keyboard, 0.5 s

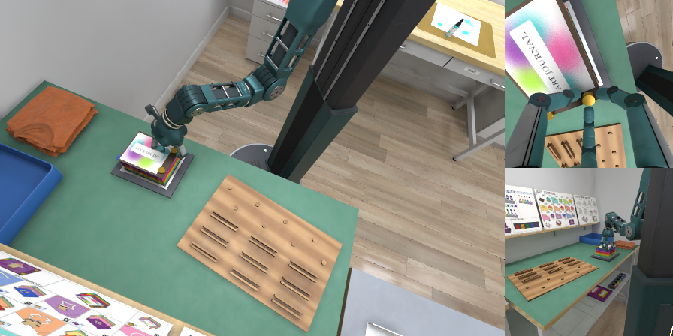R -142 764 424, 0 100 0, 96 0 27, 29, tips 0 -23 152, 20 11 152, -20 11 152. Base. Camera 863, 14 89 44, 99 -15 0

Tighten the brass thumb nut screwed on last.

> a1 f2 x7 thumb 0 4 0 index -4 -2 0 middle 3 -2 0
